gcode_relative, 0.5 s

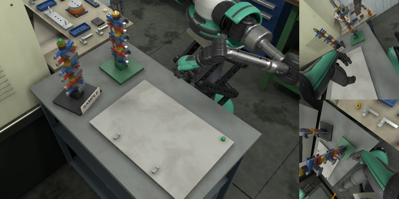R 404 -236 247, -2 99 -17, 40 -15 -90, 96, tips 15 -12 123, 21 106 124, 4 106 125, -13 107 122, -28 104 102. L 392 299 233, 0 0 -100, -50 86 0, 43, tips 15 -18 125, 24 -76 126, 6 -76 125, -10 -41 66, -22 -39 60. Base. Camera 918 925 1079, -31 -55 -77, -86 50 -1

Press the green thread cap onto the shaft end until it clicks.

T2 G91 G1 X-27.3 Y100.2 Z-62.6 A-0.3 B0.1 C-10.3 S42.7
